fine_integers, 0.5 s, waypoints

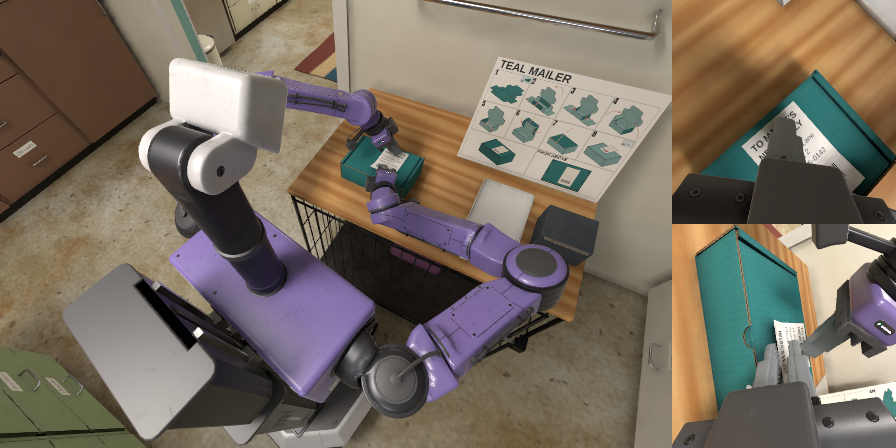R 526 97 91, 74 55 -38, 42 7 91, 12. L 621 110 90, 40 -38 -84, -70 -72 0, 0. Base. Camera -5 -237 798, 37 38 -85, 65 -76 -7
52555,9733,9148,12402,19682,14511,1216,62130,11024,8955,26140,-10594,7842,0,0,0,0

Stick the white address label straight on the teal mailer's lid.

49851,7549,11207,12485,19610,14450,1268,61986,11043,9638,26205,-10628,7813,7,3,0,-4
